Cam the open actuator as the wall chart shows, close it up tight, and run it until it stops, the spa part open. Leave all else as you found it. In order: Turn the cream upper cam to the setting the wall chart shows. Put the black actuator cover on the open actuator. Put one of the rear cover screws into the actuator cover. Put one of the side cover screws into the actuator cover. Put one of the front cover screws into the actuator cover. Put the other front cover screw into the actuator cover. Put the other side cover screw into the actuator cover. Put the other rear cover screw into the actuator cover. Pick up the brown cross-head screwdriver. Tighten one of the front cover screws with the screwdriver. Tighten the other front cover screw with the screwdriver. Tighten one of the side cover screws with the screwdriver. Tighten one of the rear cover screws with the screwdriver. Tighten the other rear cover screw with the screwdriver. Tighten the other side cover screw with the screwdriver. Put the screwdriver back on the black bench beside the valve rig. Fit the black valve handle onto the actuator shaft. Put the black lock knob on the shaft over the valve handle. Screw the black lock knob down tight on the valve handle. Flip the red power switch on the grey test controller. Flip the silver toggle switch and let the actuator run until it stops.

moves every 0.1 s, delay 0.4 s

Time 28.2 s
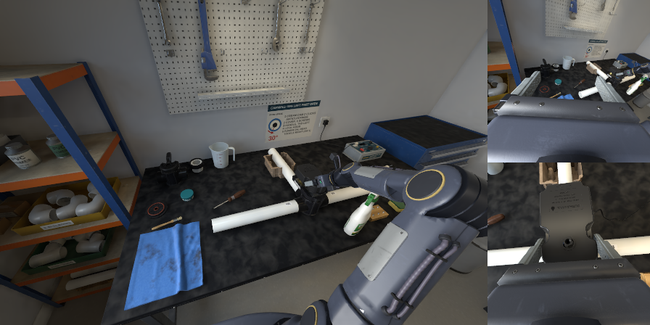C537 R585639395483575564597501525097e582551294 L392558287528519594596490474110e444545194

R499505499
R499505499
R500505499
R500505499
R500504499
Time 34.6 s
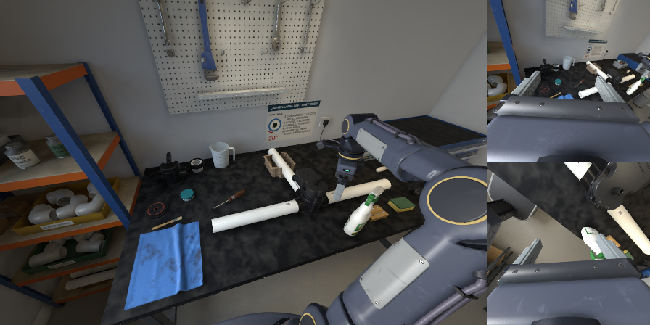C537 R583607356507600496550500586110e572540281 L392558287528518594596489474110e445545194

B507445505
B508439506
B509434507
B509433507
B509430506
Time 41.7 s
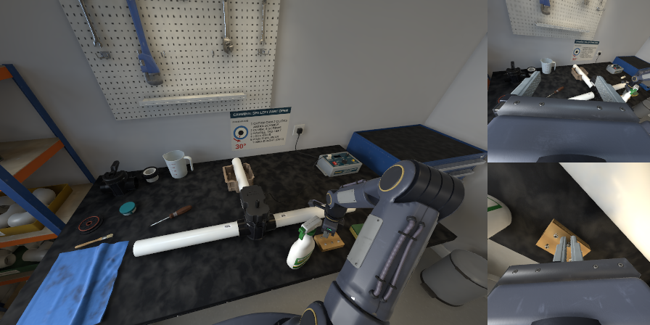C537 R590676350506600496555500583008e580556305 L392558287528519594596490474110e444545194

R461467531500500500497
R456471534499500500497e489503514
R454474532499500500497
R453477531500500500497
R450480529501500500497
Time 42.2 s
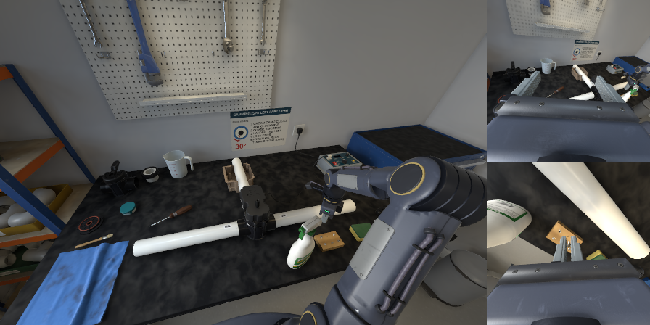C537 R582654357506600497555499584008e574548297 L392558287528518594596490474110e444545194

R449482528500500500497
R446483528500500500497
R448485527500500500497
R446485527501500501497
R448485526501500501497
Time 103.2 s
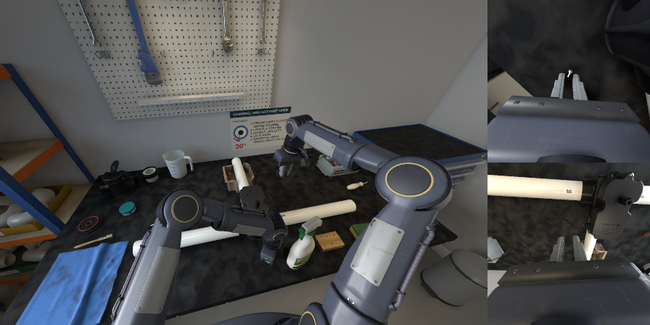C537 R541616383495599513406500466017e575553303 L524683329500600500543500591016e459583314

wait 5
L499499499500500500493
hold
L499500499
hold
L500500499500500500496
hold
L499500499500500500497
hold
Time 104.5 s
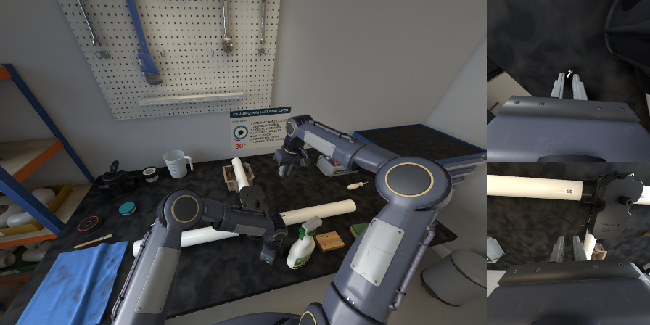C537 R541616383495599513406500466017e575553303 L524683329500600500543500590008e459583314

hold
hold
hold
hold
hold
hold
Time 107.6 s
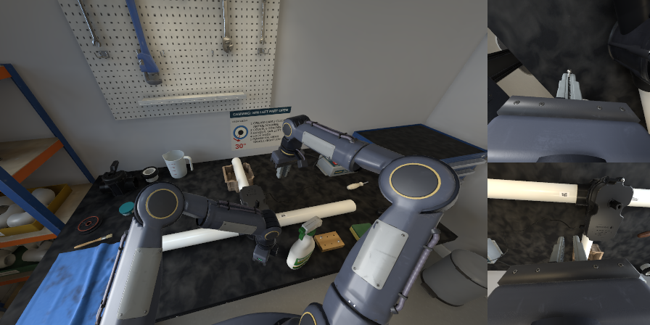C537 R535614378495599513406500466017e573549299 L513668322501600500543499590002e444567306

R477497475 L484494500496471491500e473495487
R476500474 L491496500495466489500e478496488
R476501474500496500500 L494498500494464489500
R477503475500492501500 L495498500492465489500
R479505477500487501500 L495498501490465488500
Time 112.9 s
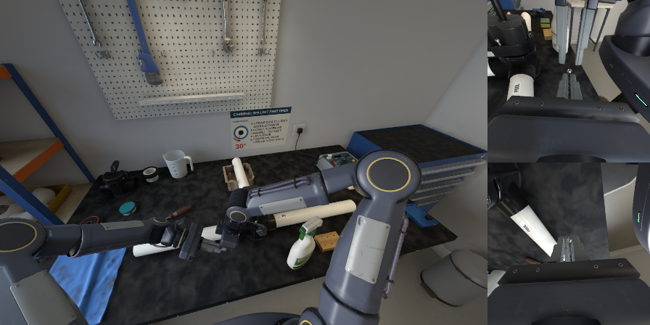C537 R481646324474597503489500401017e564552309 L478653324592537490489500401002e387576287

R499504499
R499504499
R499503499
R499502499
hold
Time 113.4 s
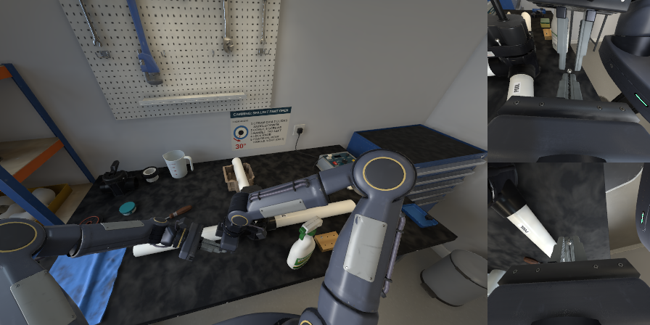C537 R480648324472596504489501401017e564553310 L478653324592537490489500401002e387576287

hold
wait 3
R501499499500500501492
hold
R501499499500500500500
hold
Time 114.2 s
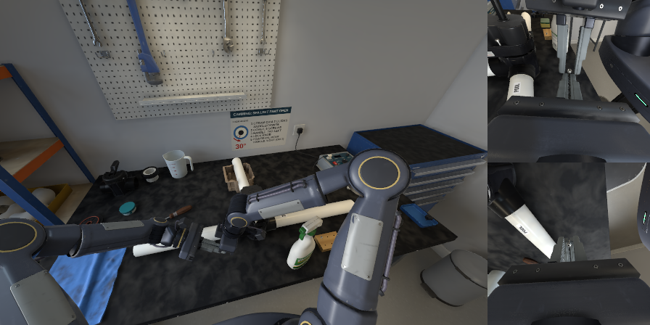C537 R479650324472596504489501401017e563554312 L478653324592537490489500401002e387576287

hold
R500500499500500500497
hold
R500500499500500500497
R500500499500500500497
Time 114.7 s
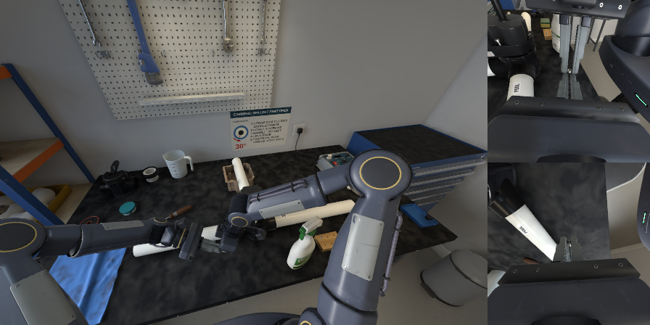C537 R480650324471596504489501401009e563554311 L478653324592537490489500401002e387576287

R500500499500500500497
R500500499500500500497
R501500499500500500497
R501500499500500500497
R500500499500500500497 L501499499500500500524
R500500499500500500497
hold
R500500499500500500497
R500500499500500500497
R500499499500500500497
R501499499500500500497
hold
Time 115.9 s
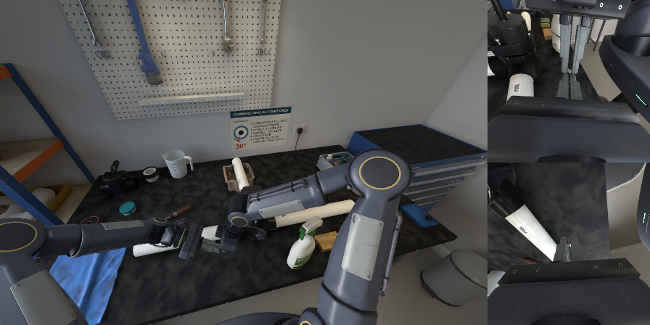C537 R480650324471596503489500401008e563554312 L478653324592537490489500401008e387576287

hold
R501498499501500500497 L499499500
R502494499501500500497 L495499500
R503489499500500500500 L491498500
R506484499 L487497500
R508481500500502500500 L483495501
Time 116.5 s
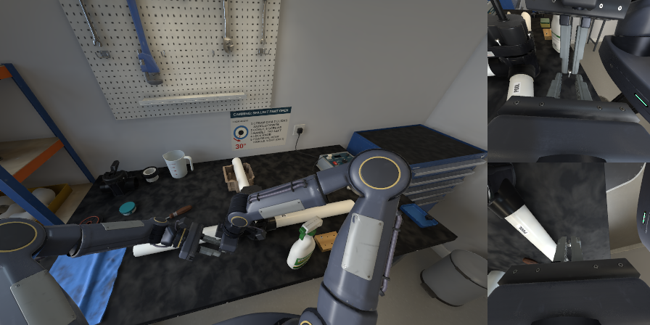C537 R480650324472596504489501401008e563554311 L478653324592537490489500401026e387576287

R512482502499510499500 L478492502
R515485504498519498500 L474487504
R518488506498526497500 L467479506
R520490507498529496500 L463473509
R521491507497530496500 L460474513e496493486
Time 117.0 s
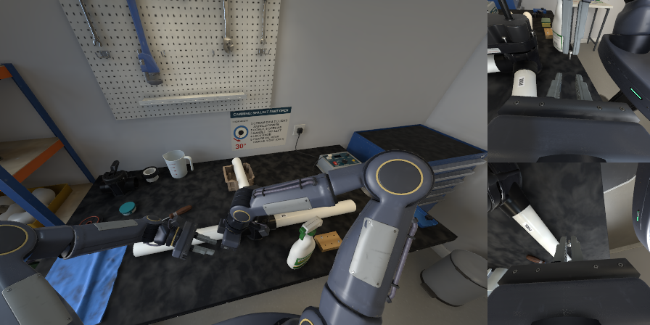C537 R482643324472596504487501401008e566551307 L471651325592537490489500401026e386575285

R522490508497531497500 L458477518500499500500
R521491508497531497500 L458483524499492502500
R521492508498531496497 L460488528499486505500
R522493508498532496500 L459492533499483506500
R523494510498529496500e502499496 L460495534499483505500
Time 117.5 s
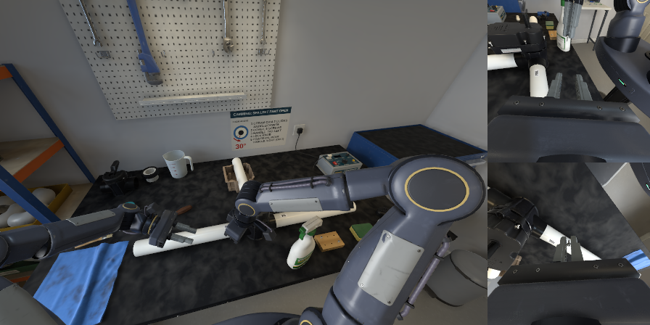C537 R493636328482598512436498423008e567543293 L450639332592538491490500401026e384569276

R532495518498520498500 L459497536499483505500
R541497526499510499500 L459497536499483506500
R544501531 L460496535499484506500
R539506531 L460496534499484506500
R523513524 L459498535499484505500
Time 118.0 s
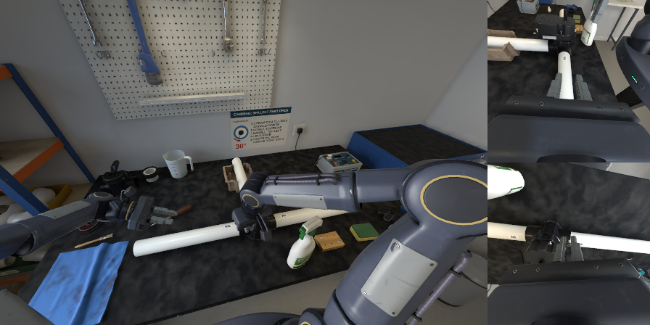C537 R504633333495599514408500461008e567541288 L430635348588545512515498401026e384567274

R507516514 L460498534499484505500
R499514507 L466497528499487505500
R499509502 L476497520499490504500
R500504500 L488498509
R500501499 L497499502
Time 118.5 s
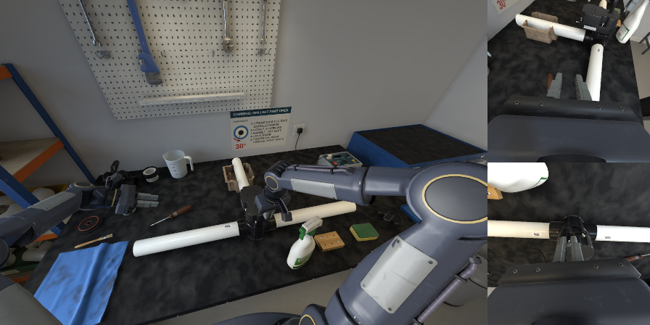C537 R521637347495599513406500466008e571543287 L409634366577554535542499409026e384569277

hold
R500499499500500500497
R501499499500500500497
R501499499500500500497
hold
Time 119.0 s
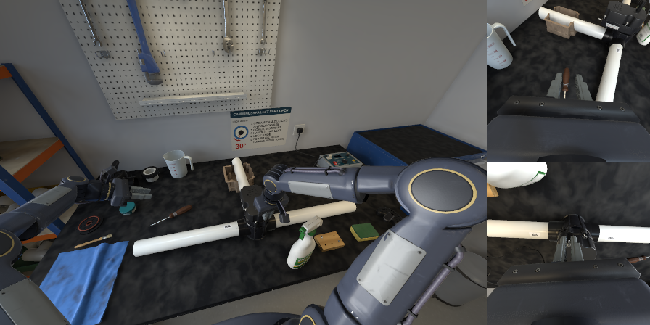C537 R521640349496599514406501466008e571544291 L400633374570558543553500415026e385572280

R500500499500500500497
R500500499500500500497
R501499499500500500497
R501499499500500500497
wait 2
R501499500499500500497
R500499500496500499497
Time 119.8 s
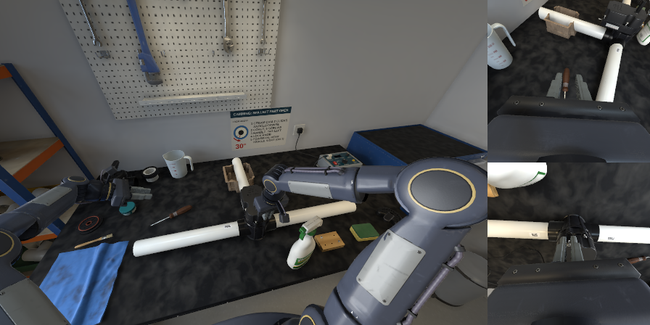C537 R521640349496599513406501466008e571544291 L400633374570557543552500415026e385571280

R500501500495500498500
R500503499496500499500
R501504499
R501505499
R501506499
R500506499
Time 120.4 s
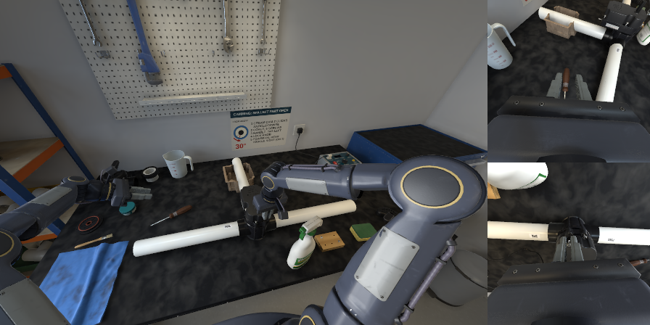C537 R520641349498600508406501466008e571545294 L400633374570558543552500415026e385571280

R500505499
R501505499
R501505499500500500500
R501505499500500500497
R501504499
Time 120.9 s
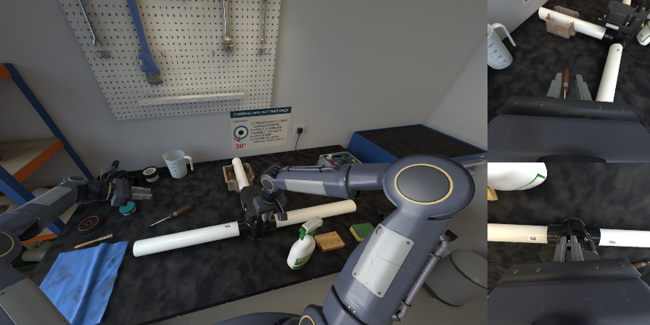C537 R520644349497600507406500466008e571547297 L400633374570557543552500415026e385571280

R501503499500500500497
R501502499500500500497
R500502499500500500497
R500502499500500500497
R500502499500500500497
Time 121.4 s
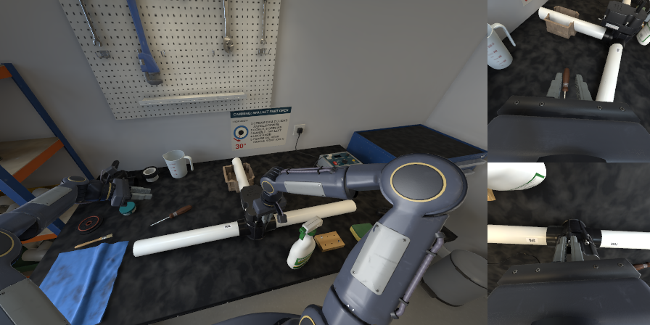C537 R520646349497600507406500466008e571547298 L400633374570557543552500415026e385571280

R501502500
R501502500
R501500499
hold
R501499500500500500497
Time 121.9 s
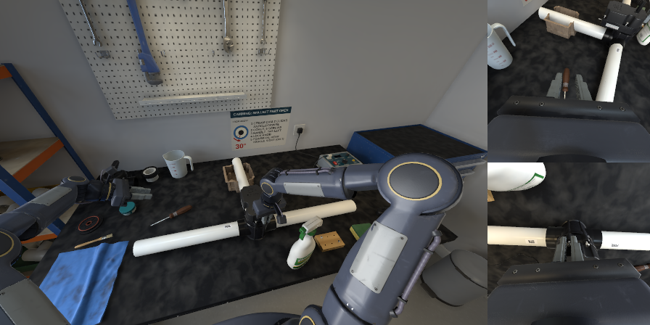C537 R520648349498600507406500466008e571548299 L400633374570557543552500415026e385571280

hold
hold
R501500500500500500497
R501500500500500500510
R501500500501501500506
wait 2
R500499499
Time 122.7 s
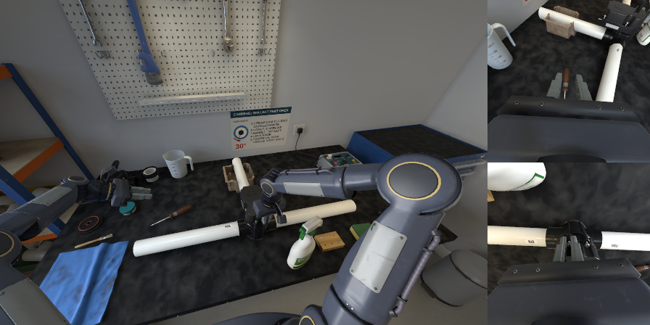C537 R520648349497600506406500466008e571548299 L400633374570557543552500415026e385571280

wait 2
R501499498
R501497497
R502490495
R502481494
R501470499499499500500
R502464508
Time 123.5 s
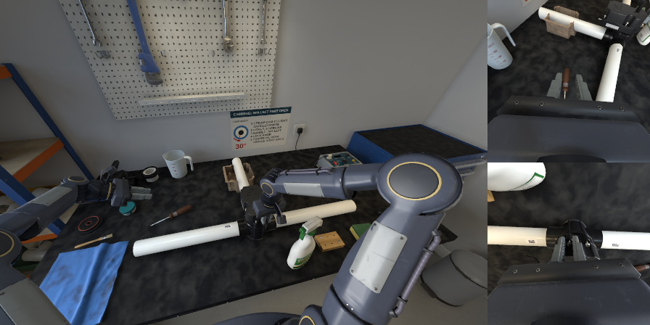C537 R521648349498600507406500466014e570547298 L400633374570557543552500415026e385571280

R508475525499497500500
R518493538500494500500
R535508534500488500500
R550511524500481500500
R557510515500480500500
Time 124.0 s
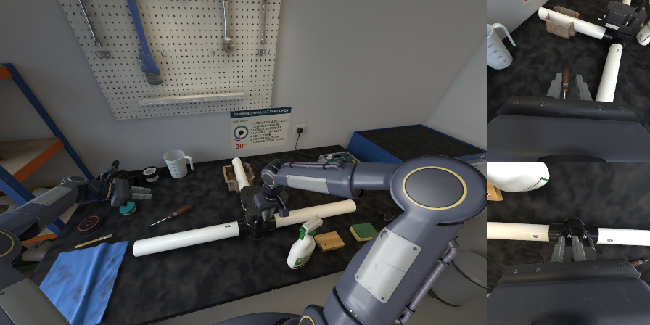C537 R521634350497600507406500465014e571545294 L400633374570557543552500415026e385571280

R558510512501481500500e521509497
R558512509501481500500
R558513505500481500500
R557514497500484499500
R556515489501489499500
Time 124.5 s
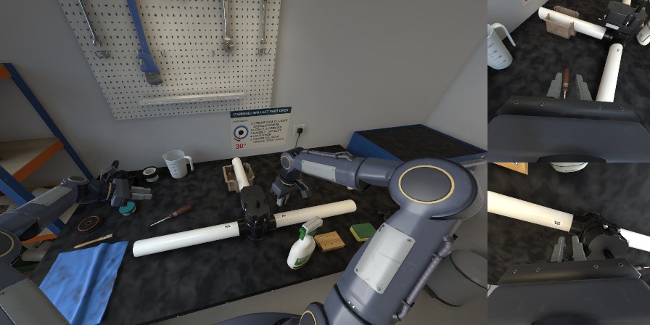C537 R540638364496600505417499444014e576549296 L400633374570557543552500415026e385571279

R553516479501494499500
R549517472500498500500
R547518466
R545519465
R544521464
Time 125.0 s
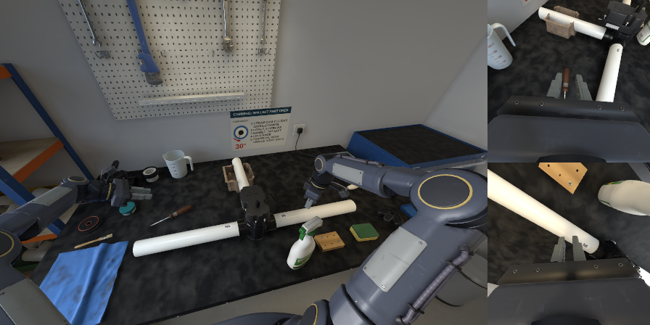C537 R570645364495600504437500422014e586552292 L400633374570558543552500415026e385572279

R541525467e512505488
R530532476e516512496
R517537486
R506532495
R501524498
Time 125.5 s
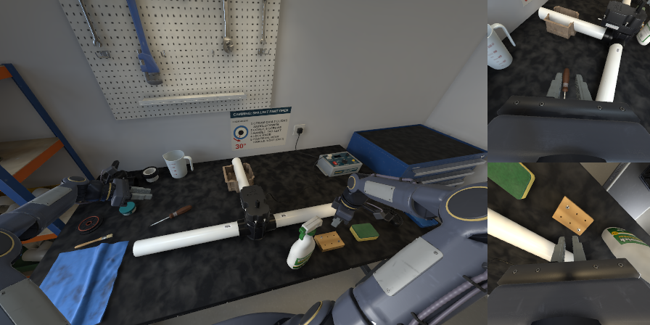C537 R594655348494600504439500421014e589551282 L400633374570557543552500415026e385572280

R500512499
R499503499
R500499499
hold
hold
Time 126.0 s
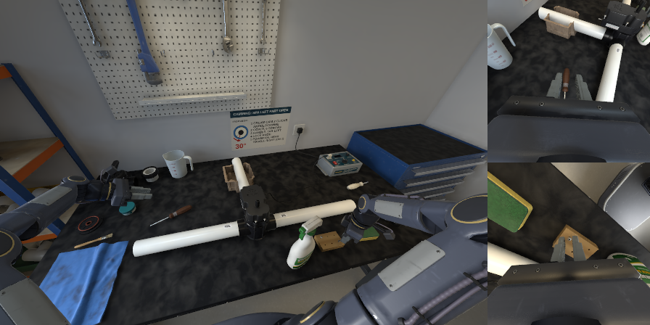C537 R603671341494600504438499421014e597558283 L400633374570558543552500415026e385571280

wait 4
R500502499500500500503
R499505499
R499508499501500500500
R500509499
R500507499
R500504500
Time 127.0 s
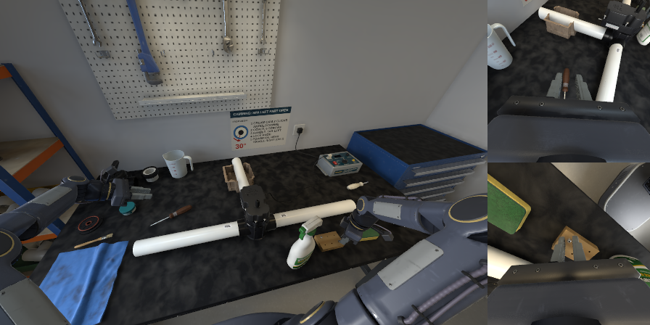C537 R603673341494600504438500421014e597558284 L400633374570558543552500415026e385571280

R500502499
hold
hold
hold
R500499499500500500492
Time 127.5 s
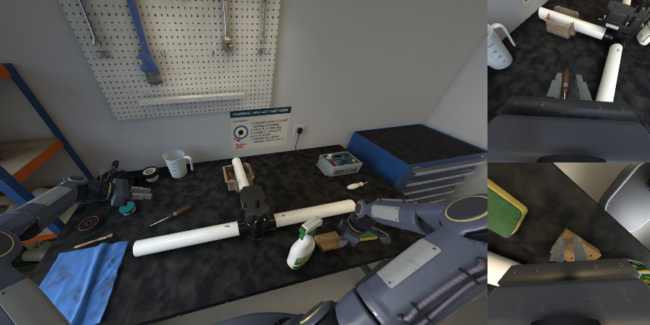C537 R603677341494600505438500421017e599560286 L400633374570558543552500415026e385571280

hold
hold
hold
R500499500500500500496
hold
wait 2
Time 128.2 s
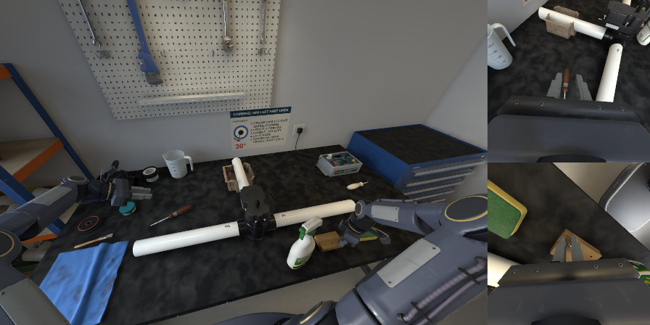C537 R603677341494600504438500421009e599560286 L400633374570558543552500415026e385571280

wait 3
R499485499
R498469499
R493456503500496500500
R486453509500490501500
R474462518500479504500
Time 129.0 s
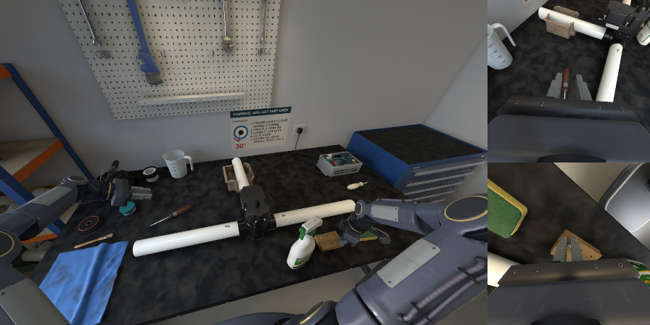C537 R603677341494600504438500421008e599561286 L400633374570558543552500415026e385571280

R465472524500469506500
R460479528501464506500
R460481529501464506500e509515519
R458482528501464506500e509518524
R457482527501464506500e506520528
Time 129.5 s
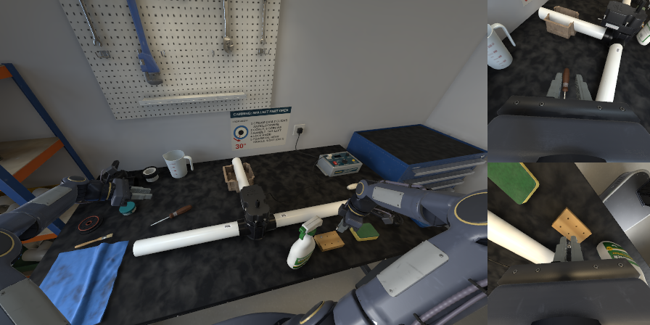C537 R593655348489599502463498407008e592553282 L400633374570558543552500415026e385572280

R457482523501466506500
R453482520500468506500
R449482516500480503500
R445483512
R442483507
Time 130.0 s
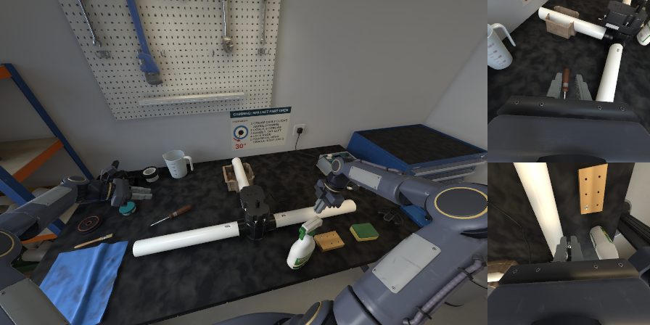C537 R574647362481598495521499402008e595559291 L400633374570558543553500415026e385571280

R440484504
R442486502
R447489501
R462502498
R482514496
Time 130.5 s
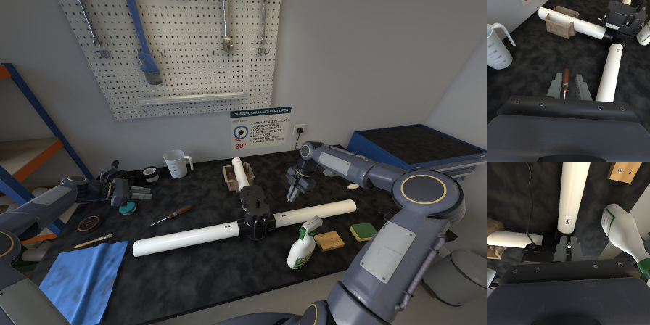C537 R545638369479597490544500410008e589563304 L400633374570558543553500415026e385571279

R494517496e503508507
R499511498
hold
hold
hold
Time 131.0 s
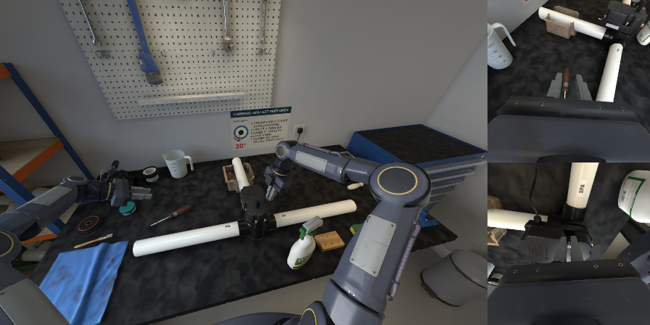C537 R526638369479597490544500410008e581563312 L400633374570558543552500415026e385571279

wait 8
R501500498502500498500
R501499498504500495500
R501499498505500491500
R501499499506500490500
R501501499505500492500
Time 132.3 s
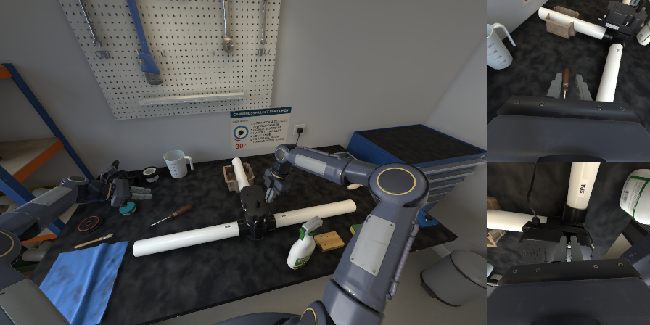C537 R525641369479597490543500410008e582565313 L400633374570558543552500415026e385571279

R501503499503500496500
R501505499
R501505499
R500505499
R500505498
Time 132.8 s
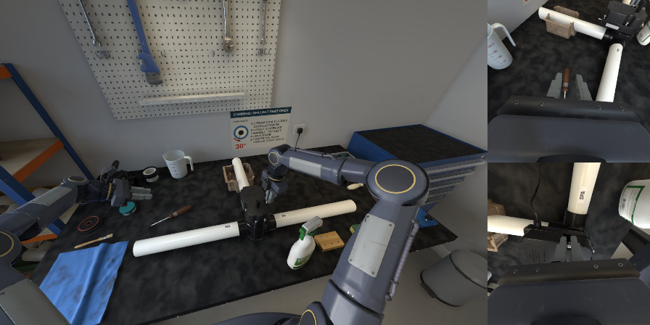C537 R526641369492600498544502410008e578561311 L400633374570557543552500415026e385571280

R499504498
R500505498
R500505499
R500504499
R500503499
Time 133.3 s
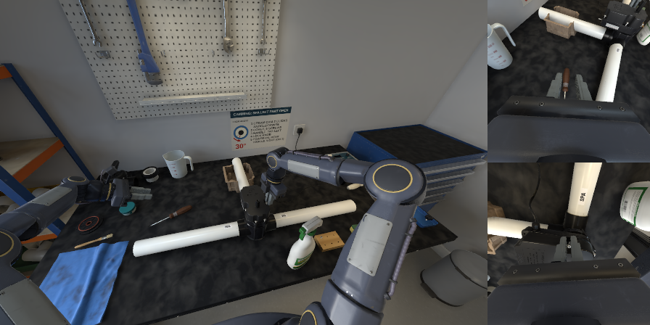C537 R526644369493600499544502410008e578561312 L400633374570558543552500415026e385571279

R501503499
R501503499
R501502499
R500502499
R500502499
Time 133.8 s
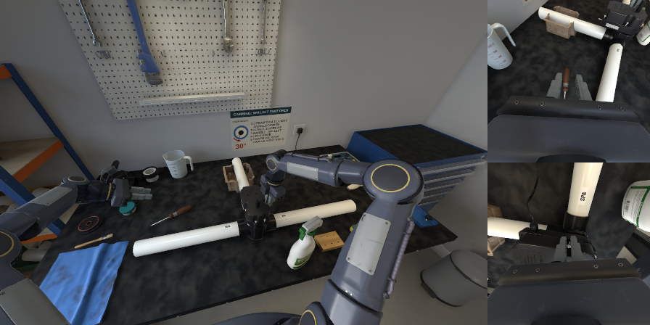C537 R525646369493600499544502410008e578562313 L400633374570558543552500415026e385571279

R501502499
R501502498
R500499499500500500500
hold
hold
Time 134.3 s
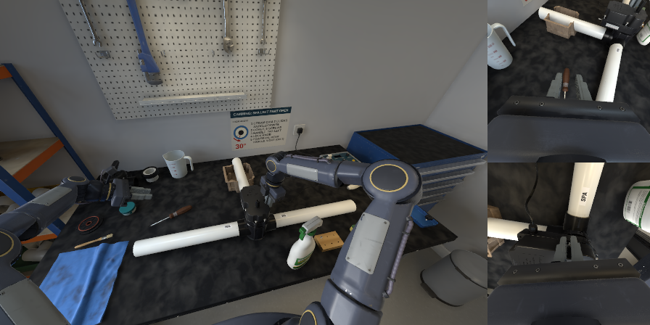C537 R525648369493600499544502410008e578563313 L400633374570558543552500415026e385571279

hold
hold
hold
R501499499500500500504
R501500498499500500500
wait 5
R500500500
hold
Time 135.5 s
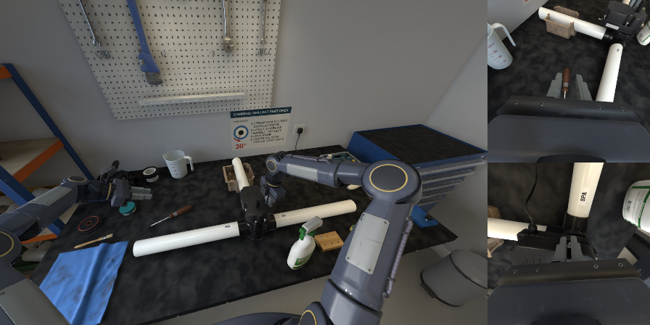C537 R525648369493600498544502410008e578563313 L400633374570558543552500415026e385571279

hold
R501499501
R502497502
R504488503
R507476504
R513467504502503500500
R522467503502506500500
